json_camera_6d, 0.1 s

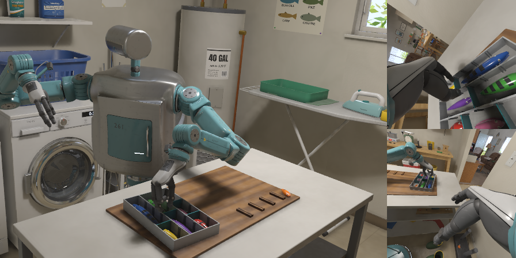R -495 -43 1427, 39 83 40, 27 32 -91, 96, tips 15 -12 123, 21 106 124, 4 106 125. L -84 228 1214, 7 98 17, 62 -18 76, 14, tips 15 -27 125, 15 -67 125, 7 -44 74. Base. Camera 674, 7 -95 -31
{"right": {"position": [-0.495, -0.043, 1.427], "rotation": [0.881, -0.462, 0.100, 0.270, 0.317, -0.909], "gripper": 0.096, "thumb": [0.015, -0.012, 0.123], "index": [0.021, 0.106, 0.124], "middle": [0.004, 0.106, 0.125]}, "left": {"position": [-0.084, 0.228, 1.214], "rotation": [-0.782, -0.055, 0.621, 0.619, -0.178, 0.765], "gripper": 0.014, "thumb": [0.015, -0.027, 0.125], "index": [0.015, -0.067, 0.125], "middle": [0.007, -0.044, 0.074]}, "base": [0.000, 0.000, 0.000]}

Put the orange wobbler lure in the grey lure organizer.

{"right": {"position": [-0.495, -0.043, 1.427], "rotation": [0.881, -0.461, 0.100, 0.270, 0.318, -0.909], "gripper": 0.096, "thumb": [0.015, -0.012, 0.123], "index": [0.021, 0.106, 0.124], "middle": [0.004, 0.106, 0.125]}, "left": {"position": [-0.041, 0.222, 1.244], "rotation": [-0.913, -0.057, 0.404, 0.406, -0.234, 0.883], "gripper": 0.018, "thumb": [0.015, -0.025, 0.125], "index": [0.015, -0.070, 0.125], "middle": [0.007, -0.043, 0.074]}, "base": [0.000, 0.000, 0.000]}
